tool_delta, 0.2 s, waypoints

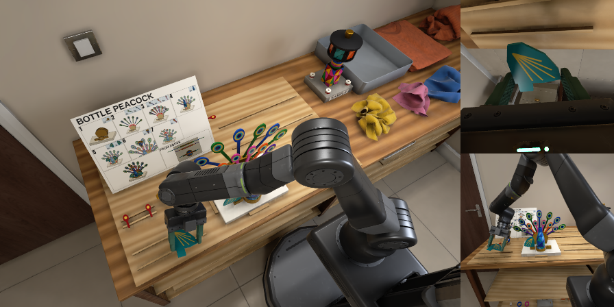R -119 844 215, -5 84 -54, 90 27 34, 71. Base. Camera 944, 1 85 53, 100 -2 0

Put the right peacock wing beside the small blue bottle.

R469603487524511512496 B500500500
